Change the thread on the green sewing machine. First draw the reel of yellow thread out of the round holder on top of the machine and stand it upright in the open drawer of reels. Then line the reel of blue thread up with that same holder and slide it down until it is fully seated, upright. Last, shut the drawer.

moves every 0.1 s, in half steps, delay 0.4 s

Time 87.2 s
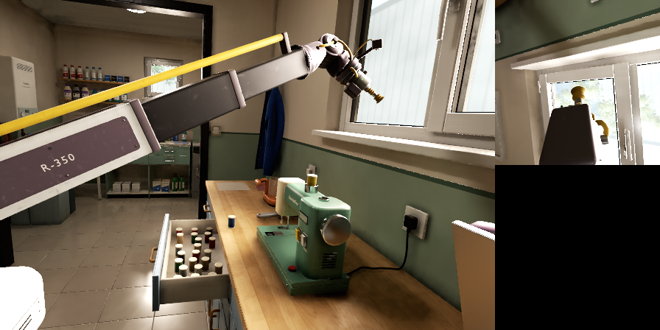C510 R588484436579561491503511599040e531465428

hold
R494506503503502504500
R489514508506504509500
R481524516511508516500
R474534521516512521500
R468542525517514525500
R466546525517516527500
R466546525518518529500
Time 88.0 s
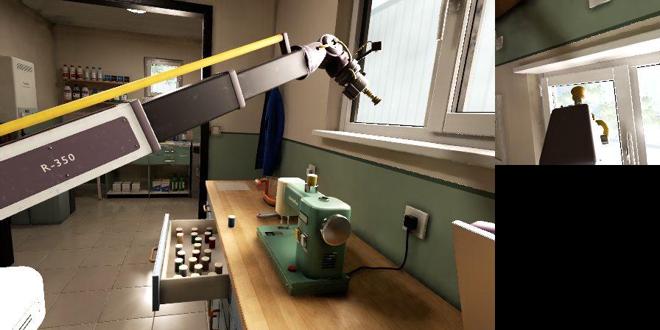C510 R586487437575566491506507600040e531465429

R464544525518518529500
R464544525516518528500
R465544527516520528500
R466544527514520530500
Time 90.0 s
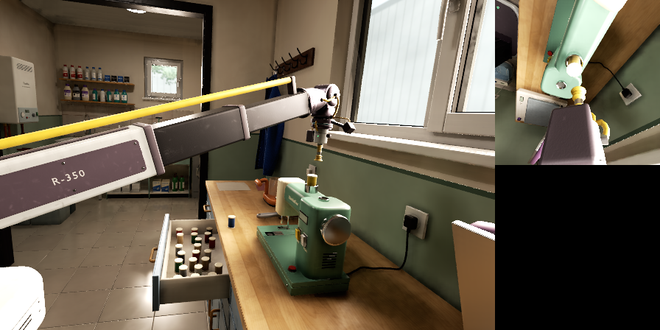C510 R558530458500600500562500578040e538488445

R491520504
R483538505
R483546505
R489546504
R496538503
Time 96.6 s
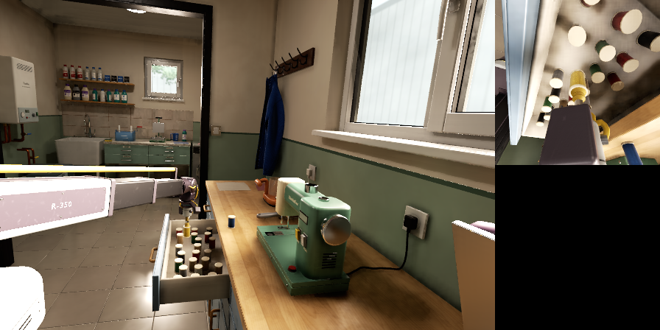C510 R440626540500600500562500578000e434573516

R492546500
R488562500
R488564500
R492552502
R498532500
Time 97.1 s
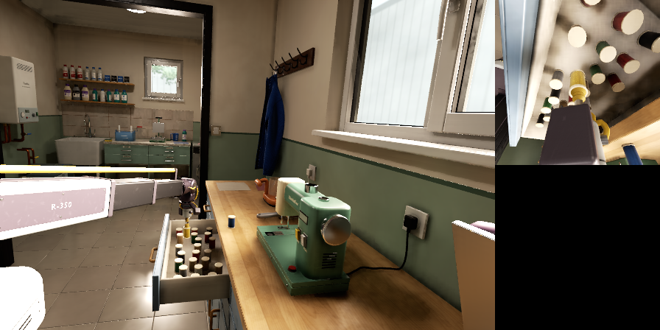C510 R440628540500600500562500578000e433575516

R500514500
hold
R500504500
hold
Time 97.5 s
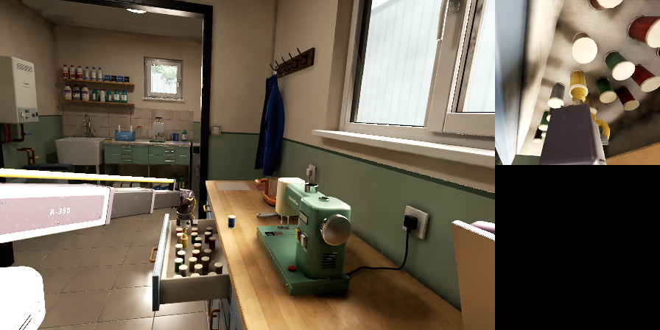C510 R437641540500600500562500578000e431587516

R500504500498500500530
hold
hold
hold
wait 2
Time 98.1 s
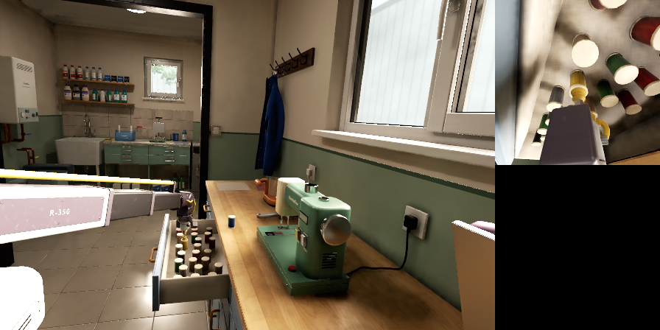C510 R437642540500600500562500578000e432587516

hold
hold
hold
hold
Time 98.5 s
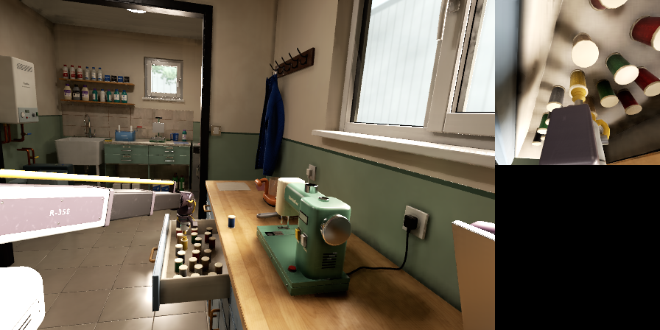C510 R437642540500600500562500578000e432587516

R500478500
R502454500
R509434496
R521424494
R543420490
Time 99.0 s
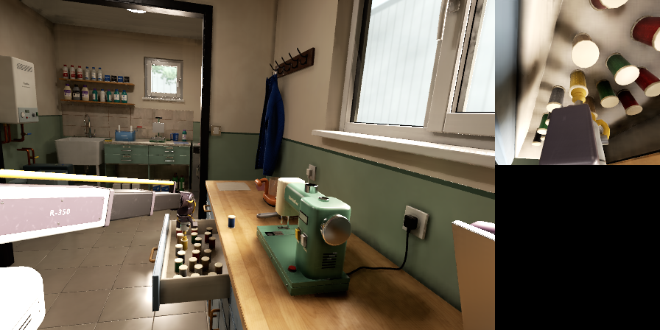C510 R437641540500600499562500578040e432586516

R564420485
R578426481
R583428478
R585430477
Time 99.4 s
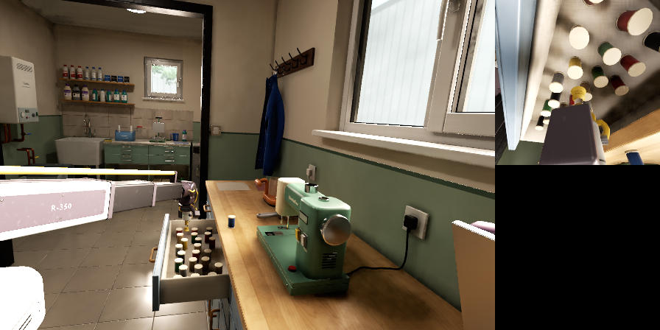C510 R441628539500600500562500578040e433577516

R586432479
R586432479
R583434478
R583434478
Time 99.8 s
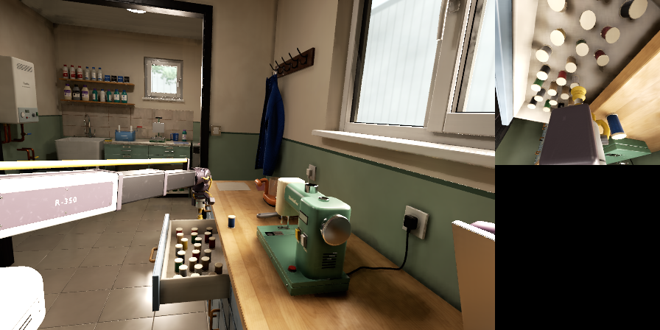C510 R460610534500600500562500578040e451559511

R582438480
R570452484
R553472488
R529496492
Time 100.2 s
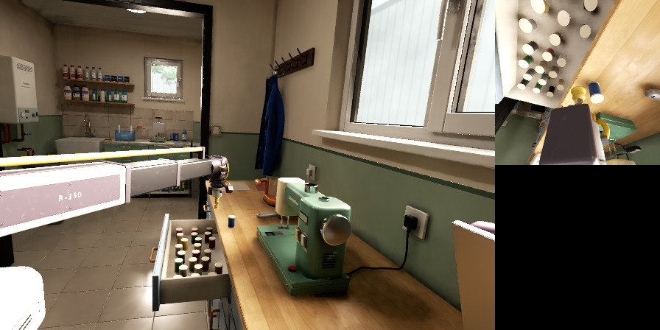C510 R475597530500600500562500578040e463549508

R513514495
R504518499
R502512500
R500506500
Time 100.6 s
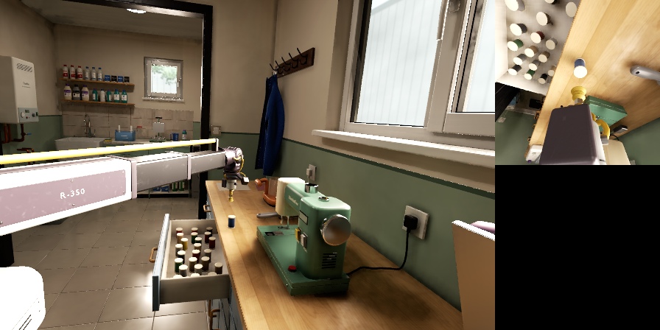C510 R489588527500600500562500578040e476540505

R500504500
hold
hold
hold
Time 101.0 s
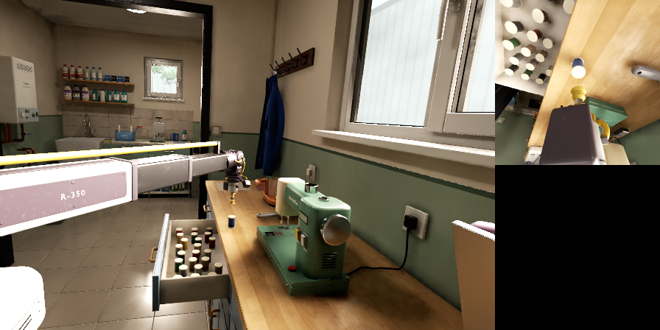C510 R490592527500600500562500578040e478543505

R500520500
R500544500
R500560502
R500560502
R500546500
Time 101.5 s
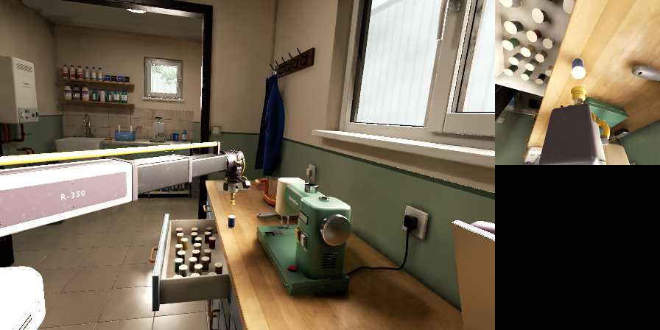C510 R490592527500600500562500578040e478544505

R500532500
R500514500
hold
R500502500500500500460
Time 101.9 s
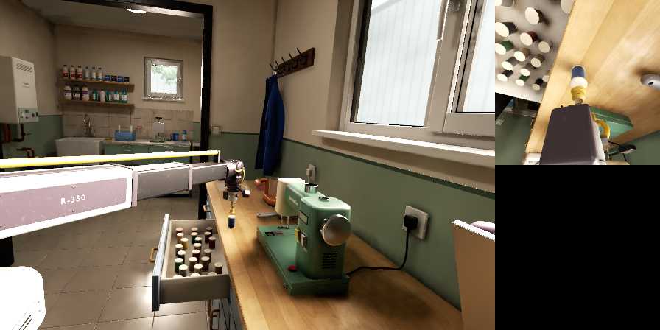C510 R490604527500600499562500578040e478555505

hold
hold
hold
hold
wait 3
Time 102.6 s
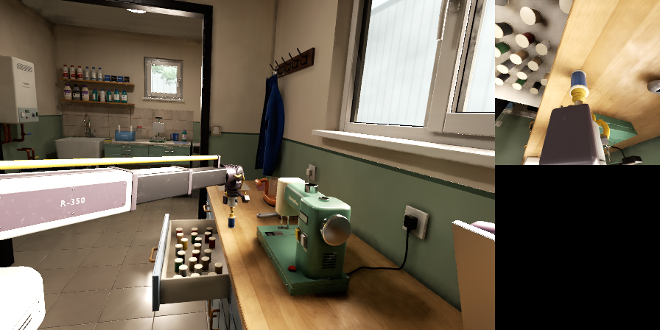C510 R490607527500600500562500578040e478556505

hold
hold
R500488500
R500474500
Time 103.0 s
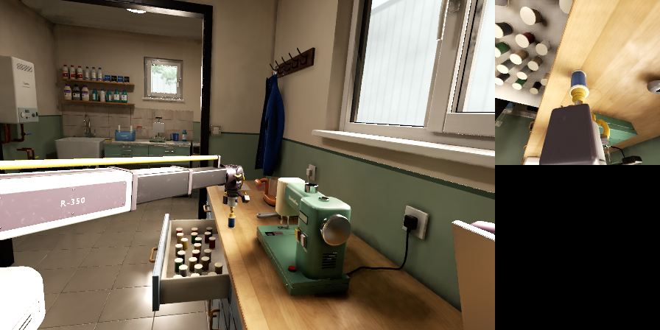C510 R490607527500600500562500578000e478556505

R500460500
R500456500
R500462500
R500474500
R500486500
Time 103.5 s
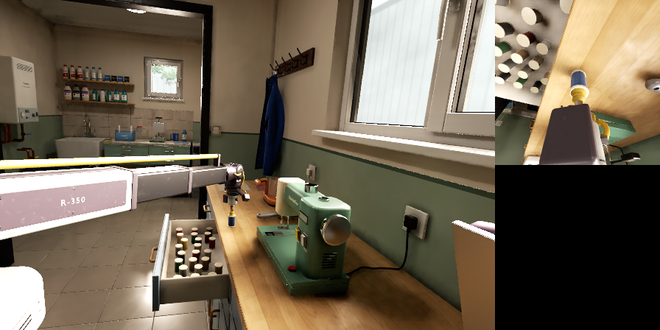C510 R490604527500600500562500578000e478554505

hold
hold
hold
R509482492506500497500
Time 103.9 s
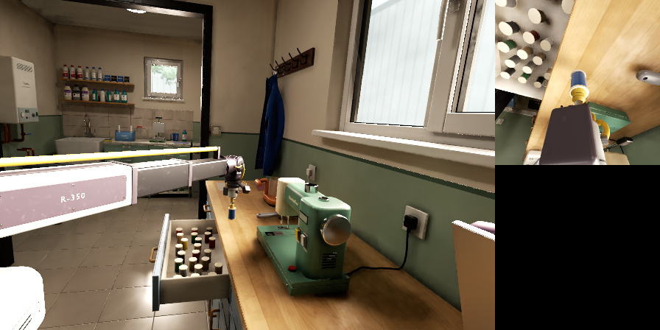C510 R490596527500600500562500578000e478547505

R519460482511500494500
R528438468517500491500
R535424461522500486500
R540414456527500483500
R544410455529500480500
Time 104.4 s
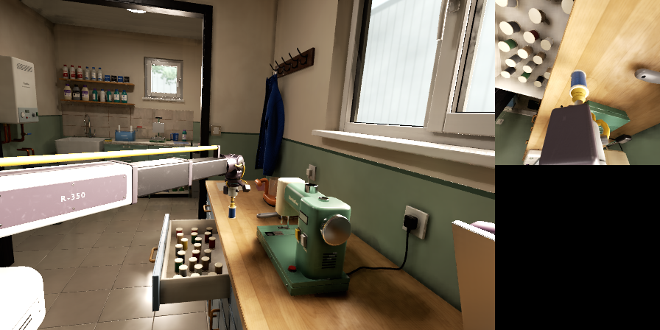C510 R491593526502600502562497578000e479543502

R542412455528500478500
R542410455528502476500
R544410455526502477500
R546412454522500479500
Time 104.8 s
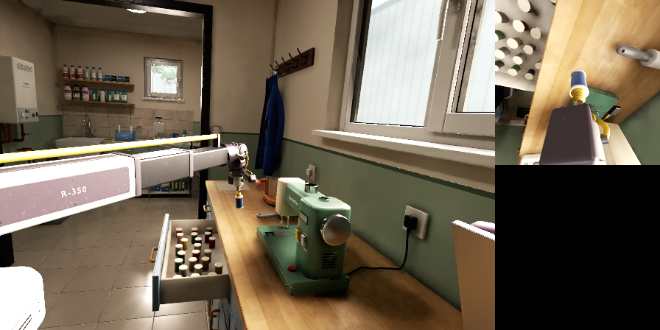C510 R498579518510598517561481577000e480533489

R548416452515500485500
R549418448506502491500
R554426443492502500500
R560432440481502508500
